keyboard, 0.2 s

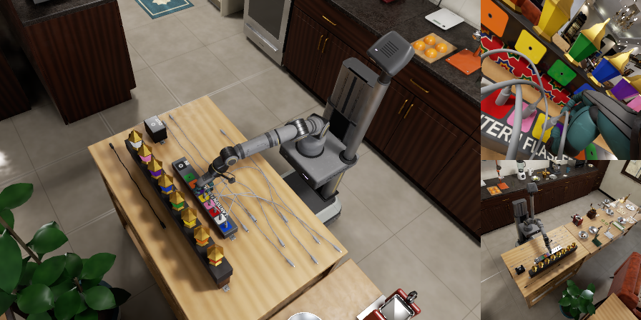R -85 1378 852, -6 99 -10, -93 -9 -36, 15, tips 14 20 90, 15 59 92, 5 37 62. Base. Camera 1444, 4 80 60, 100 -5 0

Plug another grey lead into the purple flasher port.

> d3 r20 w24
